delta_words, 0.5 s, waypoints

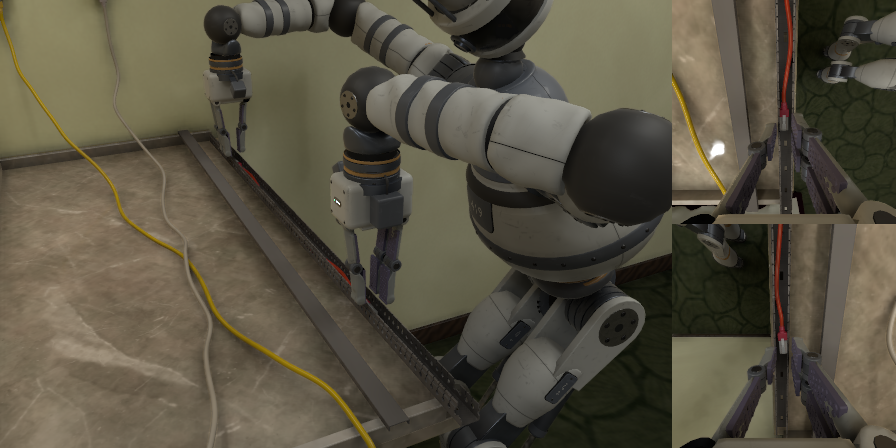R -209 420 1180, 1 100 -2, -91 0 -41, 19. L 41 410 637, 1 100 -2, 91 0 41, 19. Camera 471, 0 45 89, 100 0 0

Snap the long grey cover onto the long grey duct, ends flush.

R left 50 up 9 near 3 tipaway 1 open 20 L left 52 up 3 near 5 tipaway 1 open 20
